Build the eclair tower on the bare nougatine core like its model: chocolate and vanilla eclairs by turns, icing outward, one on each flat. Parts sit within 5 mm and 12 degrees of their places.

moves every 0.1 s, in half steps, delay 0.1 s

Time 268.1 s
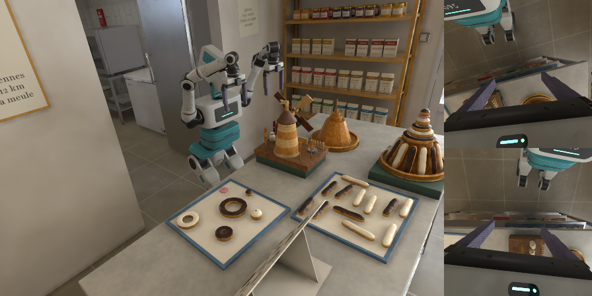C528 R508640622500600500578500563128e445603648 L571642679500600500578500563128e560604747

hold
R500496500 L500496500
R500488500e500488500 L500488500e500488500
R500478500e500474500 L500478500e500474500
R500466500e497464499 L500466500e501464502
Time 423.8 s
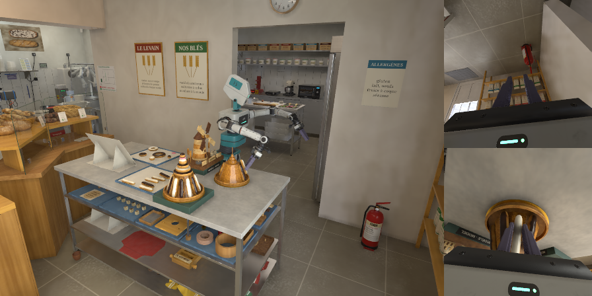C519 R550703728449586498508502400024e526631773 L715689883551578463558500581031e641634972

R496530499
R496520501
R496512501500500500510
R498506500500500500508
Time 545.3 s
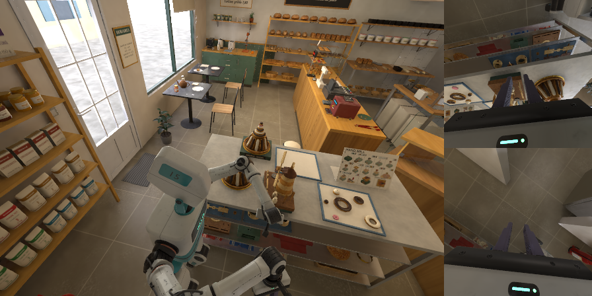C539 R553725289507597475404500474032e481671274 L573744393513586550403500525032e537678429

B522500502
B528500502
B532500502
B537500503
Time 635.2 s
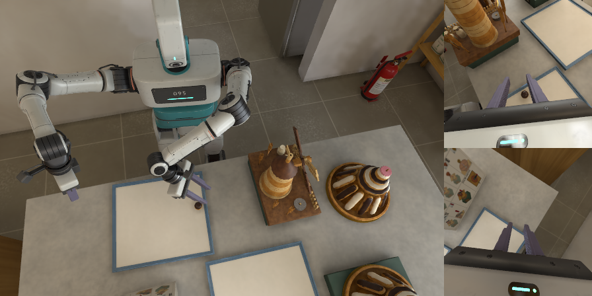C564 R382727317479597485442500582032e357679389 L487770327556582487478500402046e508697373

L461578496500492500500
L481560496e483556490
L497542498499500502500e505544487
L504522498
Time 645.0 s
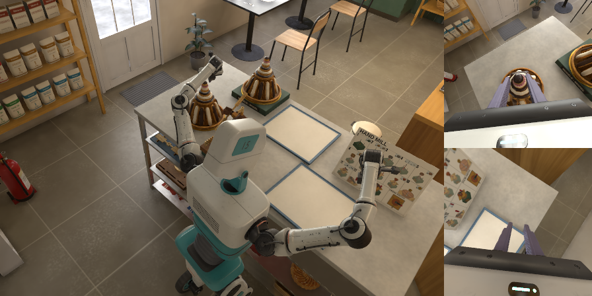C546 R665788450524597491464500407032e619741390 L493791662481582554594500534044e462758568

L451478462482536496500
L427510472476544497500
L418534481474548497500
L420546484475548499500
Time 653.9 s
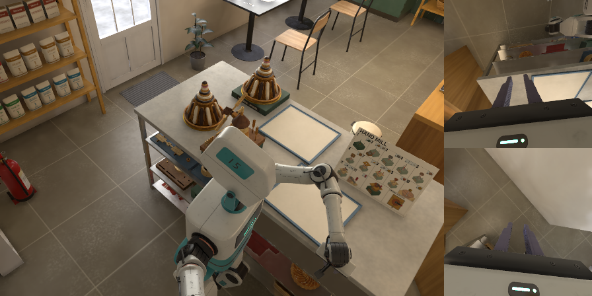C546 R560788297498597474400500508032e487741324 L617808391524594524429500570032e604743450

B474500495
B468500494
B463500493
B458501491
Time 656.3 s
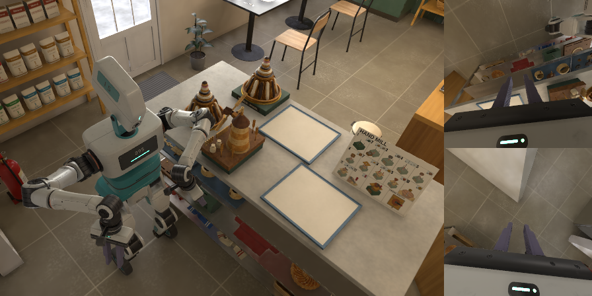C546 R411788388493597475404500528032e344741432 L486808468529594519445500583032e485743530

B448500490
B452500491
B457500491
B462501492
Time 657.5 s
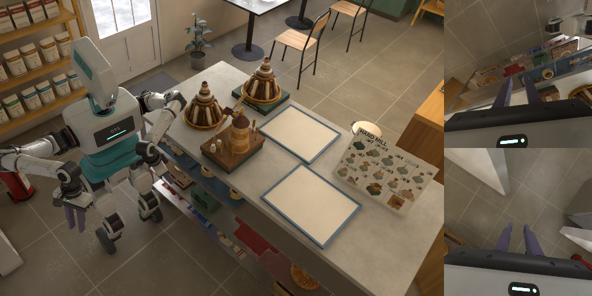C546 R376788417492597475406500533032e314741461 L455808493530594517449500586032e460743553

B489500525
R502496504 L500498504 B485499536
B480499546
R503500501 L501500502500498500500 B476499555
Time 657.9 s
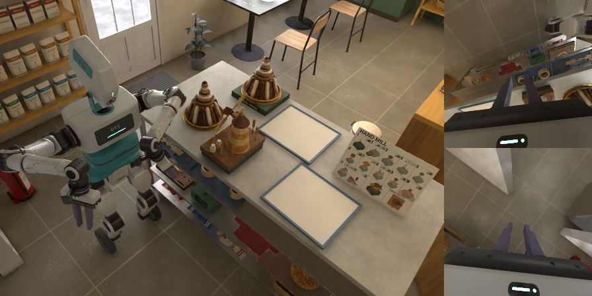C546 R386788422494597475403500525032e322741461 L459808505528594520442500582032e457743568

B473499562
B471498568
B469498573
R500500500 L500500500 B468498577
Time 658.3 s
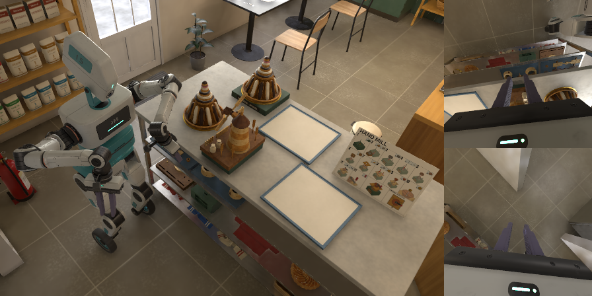C546 R406788438498597474400500506032e337741464 L461808533523594525427500568032e447743596

B467497579
B467497579
B467498577
B469498574
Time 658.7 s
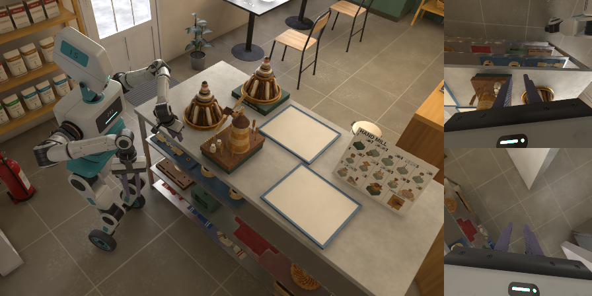C546 R427788462504597474402500482032e353741471 L457808568517594530413500549032e429743625

B471498569
B473498564
B476499557
B480499548
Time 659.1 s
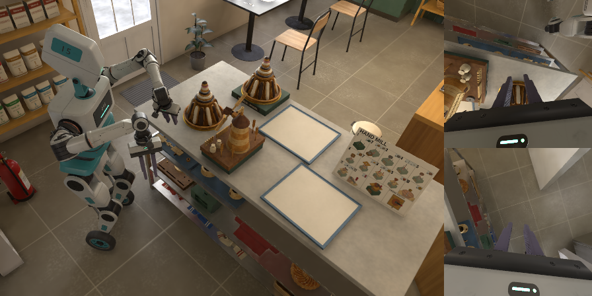C546 R439788486510597476407500462032e365741479 L447808596510594532405500530032e408743645

R499502498 B484499538
L501500497 B488499528
L500500496 B493500518
R501500497
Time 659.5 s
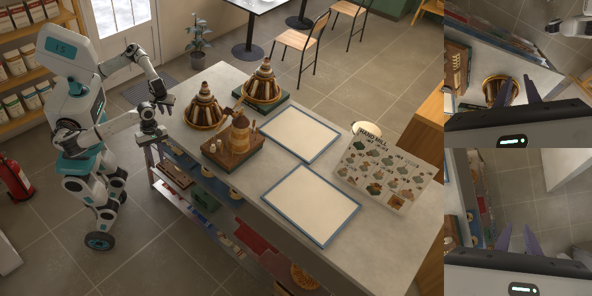C546 R443788499512597477412500452032e369741483 L439808609507594533402500519032e398743652

R501500497
hold
hold
L500500500500502500500
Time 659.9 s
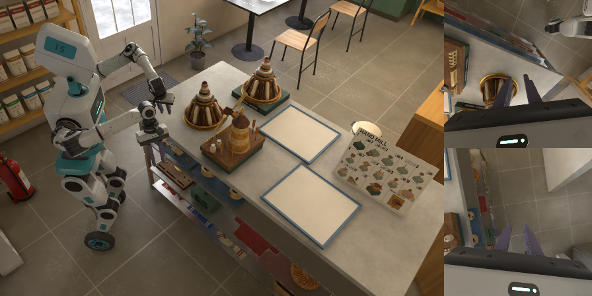C546 R443788499513597477412500452032e369741483 L440808609507594534402500519032e398743652

hold
hold
hold
L514516513500506500500
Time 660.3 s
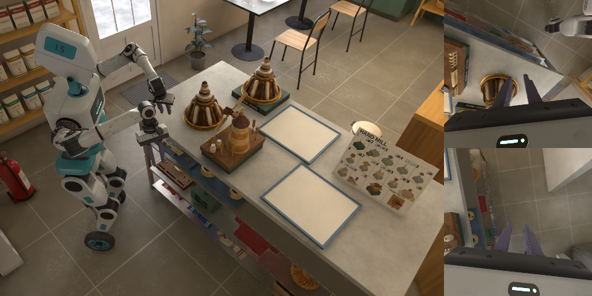C546 R443788499513597477412500452032e369741483 L439808609507594533402500520032e398743652

L531532529500514500500
L547548544500522500500
L558560551500526500500
L563570558502530499500
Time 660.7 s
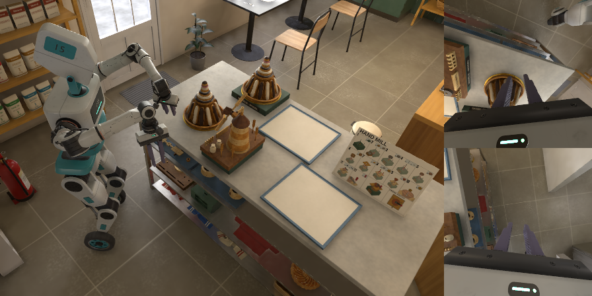C546 R443788500513597477412500452032e369741483 L449818618512594532406500534032e401748659

L567574560504532498500
L570574563504534498500
L570570563504534498500
L562564556501528497500
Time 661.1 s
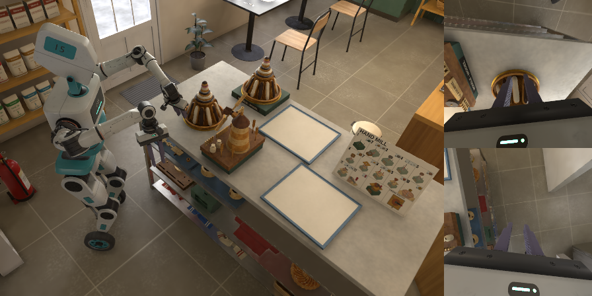C546 R443788499513597477412500452032e369741483 L464834631520593531417499556032e404758668

L550560546501520497500
L536550536501512497500
L524540526
L513520512
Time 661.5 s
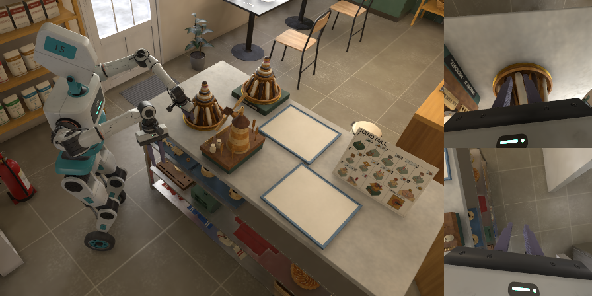C546 R443788499513597477412500452032e369741483 L472845640524593529424500564032e405764672

L504506503
hold
hold
hold
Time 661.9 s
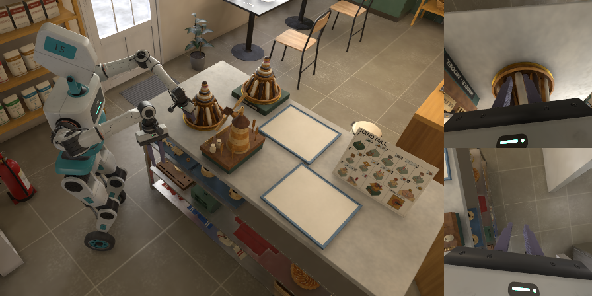C546 R443788499513597477412500452032e369741483 L473846640524593529423500564032e405765672

L505508509498498492500
L509516518497496486500e494494519
L512522519499498489500
L512522514
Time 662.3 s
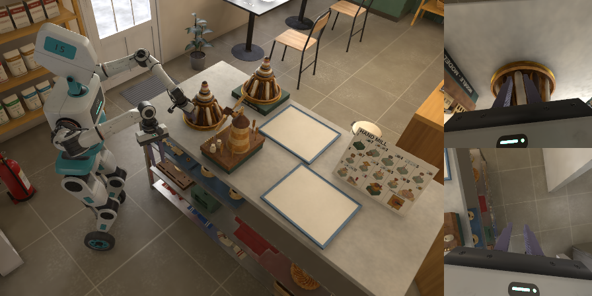C546 R443788500513597477412500452032e369741483 L475849643530591528423506563032e404764675

L510526511
L512522510500500500496
L508516507
L505510504
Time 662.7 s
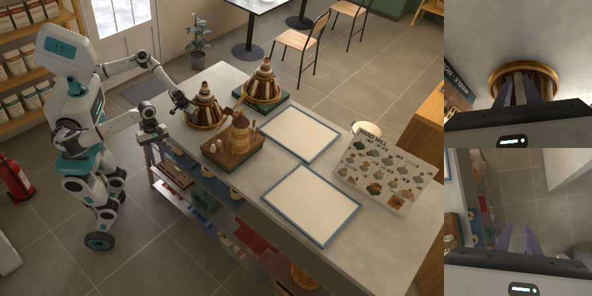C546 R443788500513597477412500452032e369741483 L477854645530591528423506563032e405768675

hold
L500502500500500500496
hold
L500500500500500500496
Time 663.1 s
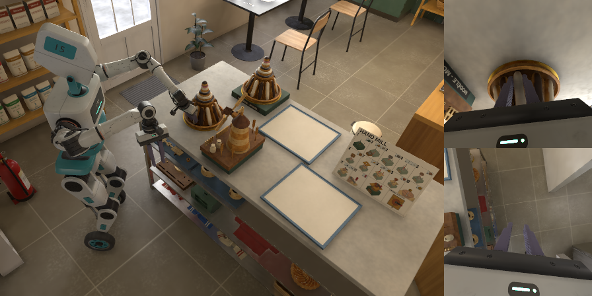C546 R443788499513597477412500452032e369741483 L477854645530591528423506563024e405768675

hold
L500500500500500500496
hold
L497496499501500502496
L497492499
L494490501499500503500
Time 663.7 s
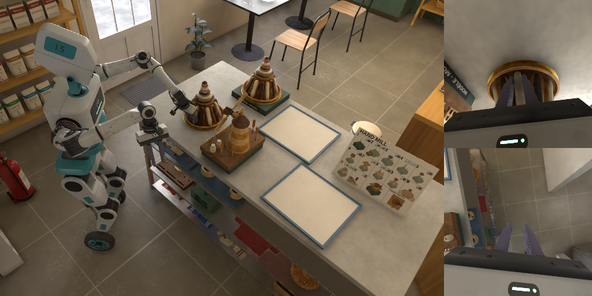C546 R443788499513597477412500452032e369741483 L477853645530591529423505563023e405768675

L489494501497500504500
L495502503496500502506
L500506504
L502510504
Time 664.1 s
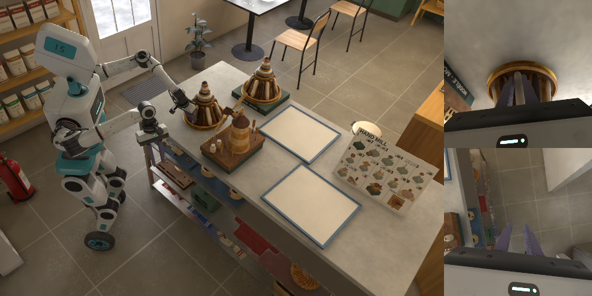C546 R443788500513597477412500452032e369741483 L475853645528592527423505563022e405767676

L503508501500500500510
L503506501
hold
hold
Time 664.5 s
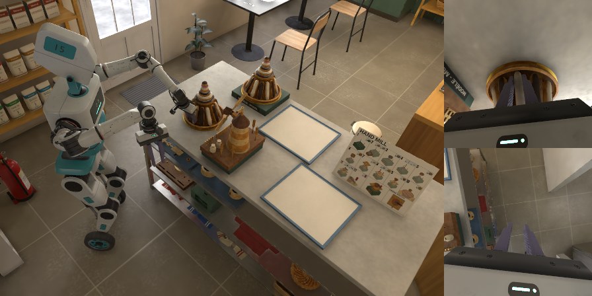C546 R443788499513597477412500452032e369741483 L476854646528592527423505563022e405768676

hold
hold
hold
hold
hold
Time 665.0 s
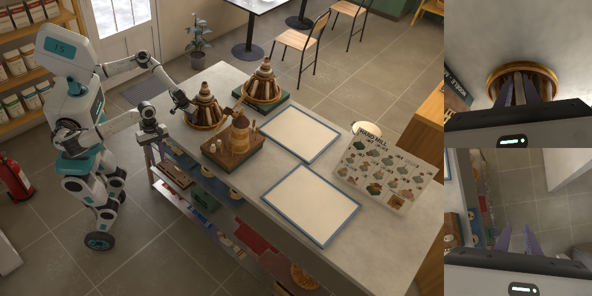C546 R443788500513597477412500452032e369741483 L476855646528592527423505563032e405768676

hold
L492486493
L486470485
L478452480503502501500
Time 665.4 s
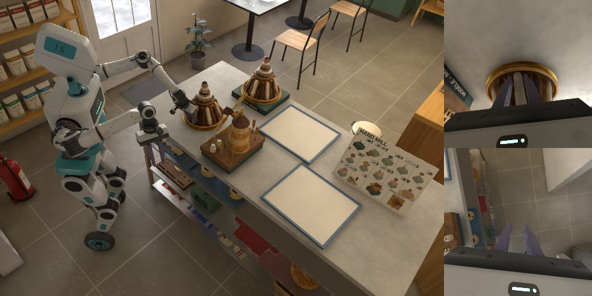C546 R443788500513597477412500452032e369741483 L475853645528592527423505563032e404766676

L469444480501508502500
L462450501498528505500
L457466531497548508500
L461486551496558511500
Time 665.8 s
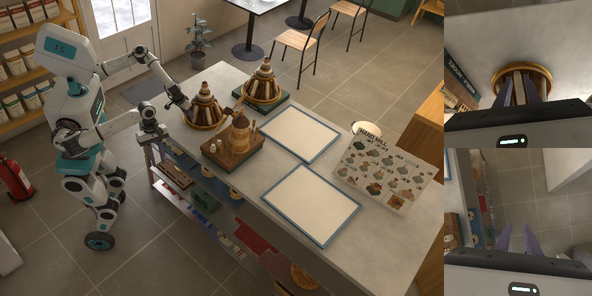C546 R443788499513597477412500452032e369741483 L468842643530593523433504574032e399760686

L466500557497560513500
L473502561500558509500
L478498563503556505500e444510571
L481494564504556498500e437512570
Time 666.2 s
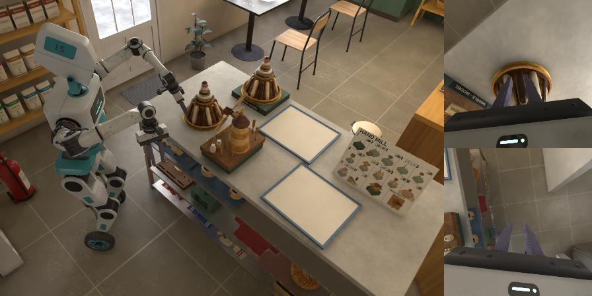C546 R443788499513597477412500452032e369741483 L461841656531595508471501596032e387762705

L483494565504554494500
L491500556501546493500
L499512543501538493500
L511524526500526496500
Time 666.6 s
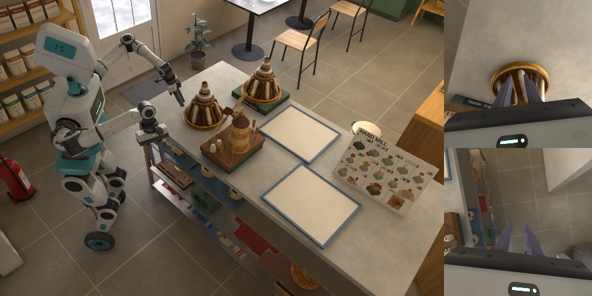C546 R443788500513597477412500452032e369741483 L458841669536593497508501600032e374768717

L518530513501514497500
L513522504502506499500
hold
hold
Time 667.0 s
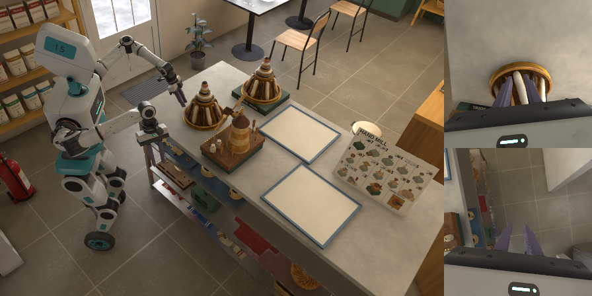C546 R443788499513597477412500452032e369741483 L461846672537593493518500598032e375770717

hold
hold
L507508496480494501500
L513516495465488502500
L517524498476490501500
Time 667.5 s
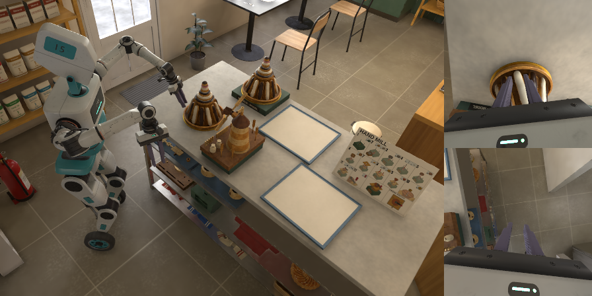C546 R443788499513597477412500452032e369741483 L462847671537592486515509598032e373773719

L518524495491496500500
L515524490497500499500
L512522494499500498496
L510516497
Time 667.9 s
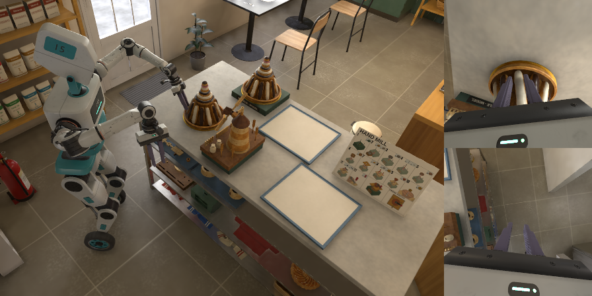C546 R443788499513597477412500452032e369741483 L465852670537591480512517598032e376775718

L506510499
hold
L502500499500500500496
hold
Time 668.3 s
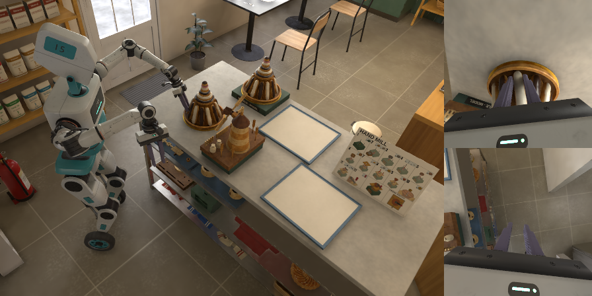C546 R443788499513597477412500452032e369741483 L466854669537591480512517598028e377775717

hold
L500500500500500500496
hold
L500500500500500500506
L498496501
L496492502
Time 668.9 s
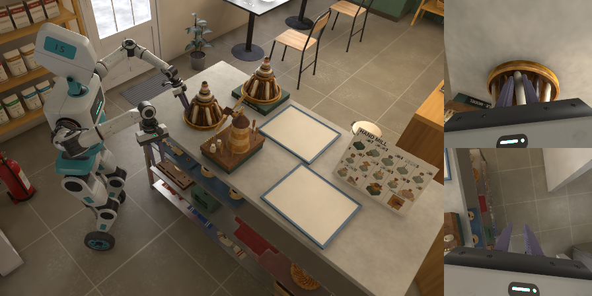C546 R443788499513597477412500452032e369741483 L466854669537591480512517598024e377775717

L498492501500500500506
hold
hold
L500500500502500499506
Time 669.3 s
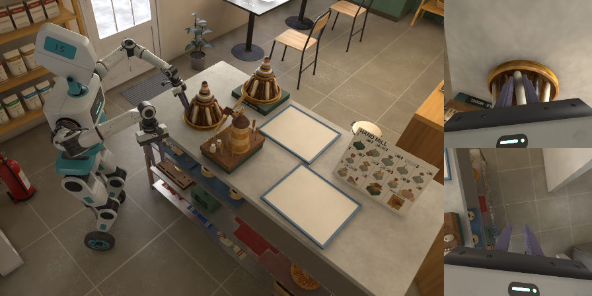C546 R443788499513597477412500452032e369741483 L466853670537591480512517598026e376775717

L498500501502500499506
hold
L500500500501502502506
L500498500512506501500e511486490
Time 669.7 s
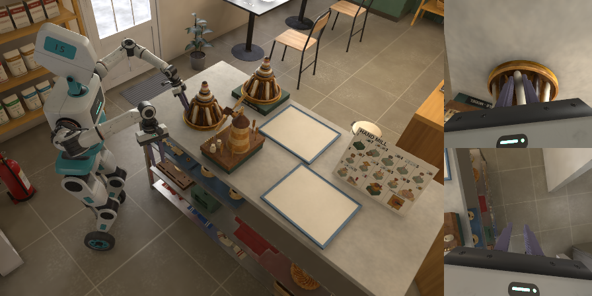C546 R443788500513597477412500452032e369741483 L466853670537591481512516598025e376775717

L499498498521508498500
L501500497516504496500
L502506499506502499500
L504510500
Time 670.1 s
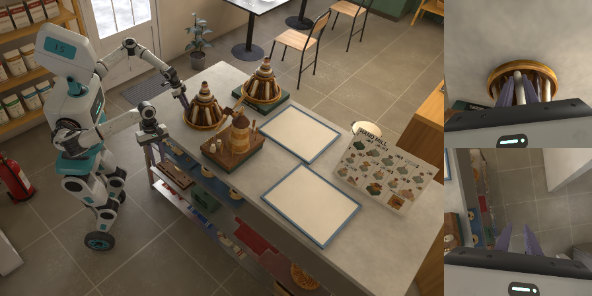C546 R443788499513597477412500452032e369741483 L466853669538592489516505599024e379772715

L504510498500500500510
L502506499500500500507
hold
L500506500
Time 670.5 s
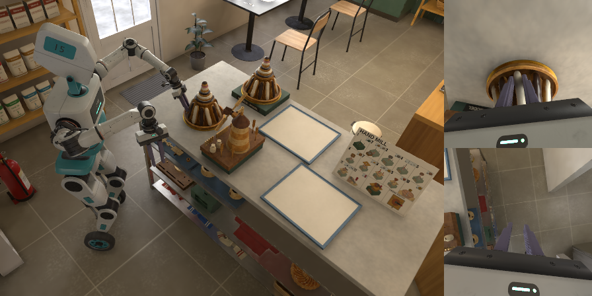C546 R443788499513597477412500452032e369741483 L467853669538592489516505599025e379773715

hold
hold
hold
hold
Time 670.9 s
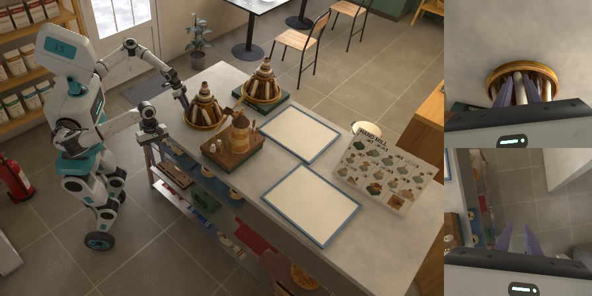C546 R443788499513597477412500452032e369741483 L467854669538592489516505599031e379773715

hold
hold
hold
hold
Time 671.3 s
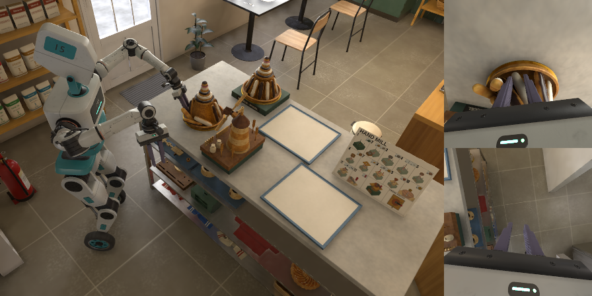C546 R443788499513597477412500452032e369741483 L467854669537592489516505599031e379773715

hold
hold
hold
hold
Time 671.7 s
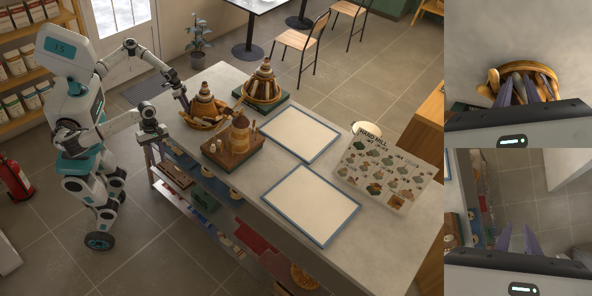C546 R443788500513597477412500452032e369741483 L467854669537592489516505599031e379773715

hold
hold
hold
hold
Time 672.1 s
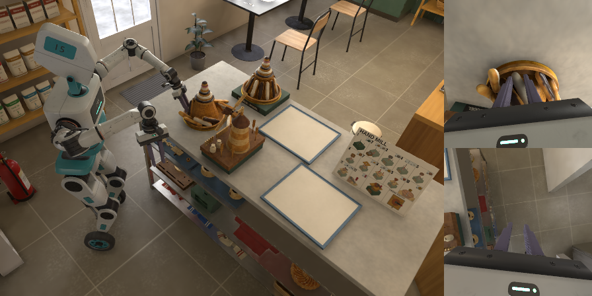C546 R443788500513597477412500452032e369741483 L467854669537592489516505599031e379773715

hold
hold
hold
L500500500500500500496
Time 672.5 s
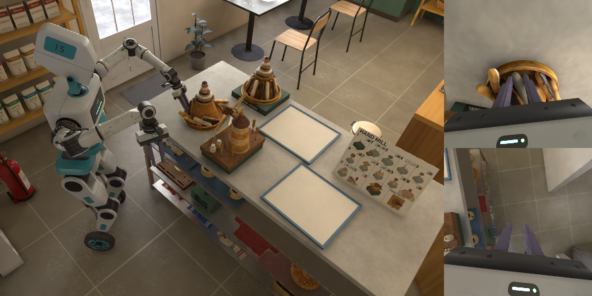C546 R443788500513597477412500452032e369741483 L467854669537592489516505599031e379773715

hold
hold
hold
hold
L500502500500500500496
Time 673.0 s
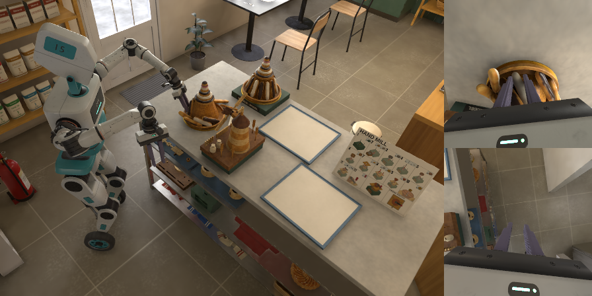C546 R443788499513597477412500452032e369741483 L467854669538592489516505599029e379773715

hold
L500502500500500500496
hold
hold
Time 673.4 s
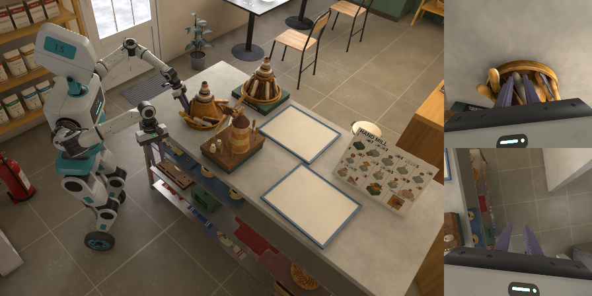C546 R443788499513597477412500452032e369741483 L467854669538592489516505599027e379773715

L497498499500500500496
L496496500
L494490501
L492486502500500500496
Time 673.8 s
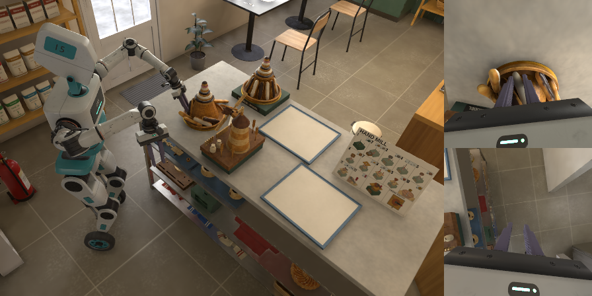C546 R443788499513597477412500452032e369741483 L466853669538592489516505599026e378773715

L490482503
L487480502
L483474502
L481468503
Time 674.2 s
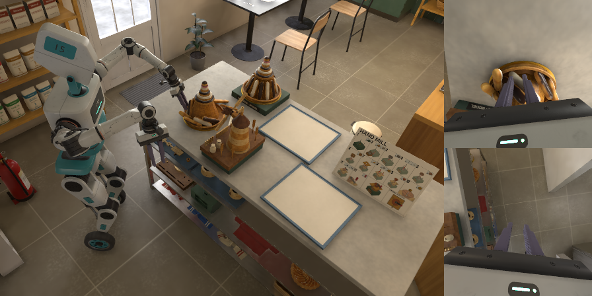C546 R443788499513597477412500452032e369741483 L463849670538592489516505599022e375772717

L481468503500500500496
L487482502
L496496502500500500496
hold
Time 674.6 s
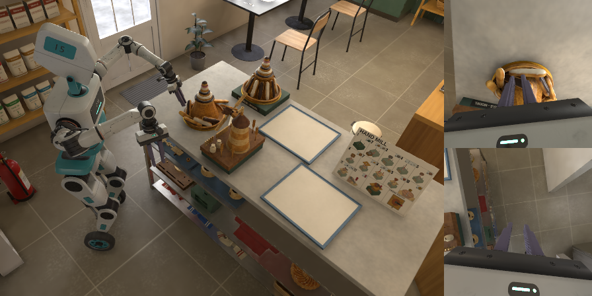C546 R443788499513597477412500452032e369741483 L460844670538592489516505599014e373771719

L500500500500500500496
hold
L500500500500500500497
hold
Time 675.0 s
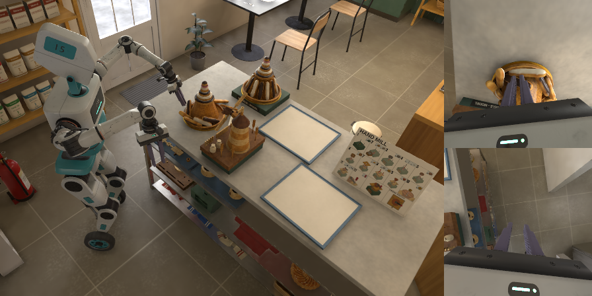C546 R443788499513597477412500452032e369741483 L460844670538592489516505599004e372771719

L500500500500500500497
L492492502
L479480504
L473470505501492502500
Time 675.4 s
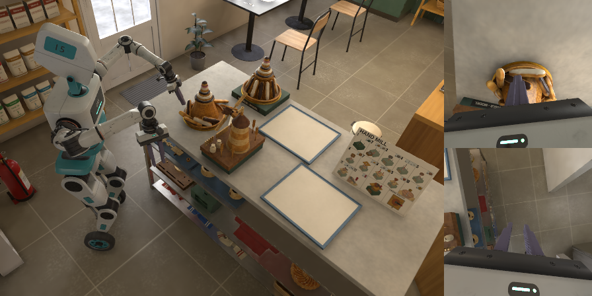C546 R443788499513597477412500452032e369741483 L458842671538592489516505599000e371771720

L471466506502478508538
L477474503503462514500
L488486499505448518500
L497496499504440521500
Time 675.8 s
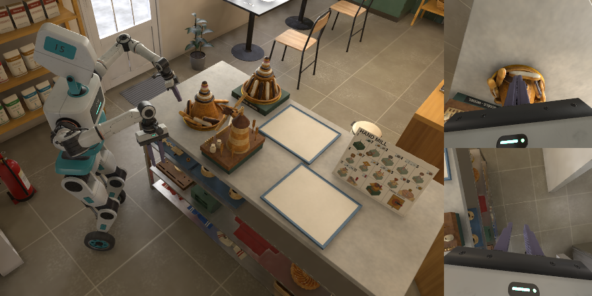C546 R443788500513597477412500452032e369741483 L453837672531595500489503599022e373766717

L501498497500436522500e553468450
L502502495497434521500
L503502492495434521500
L503506492493434517500
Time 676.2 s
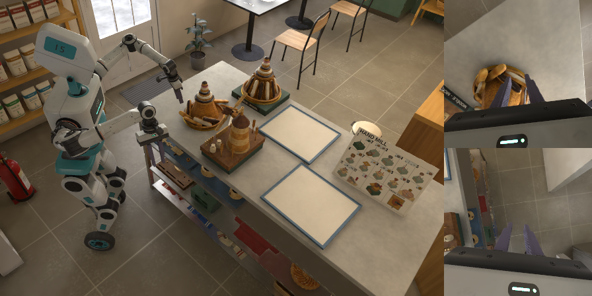C546 R443788499513597477412500452032e369741483 L454837670512599510443499582038e384762707

L503506492492434515500
L500504491489432514500
L498502492488432513500
L496500493489434510500e510500488
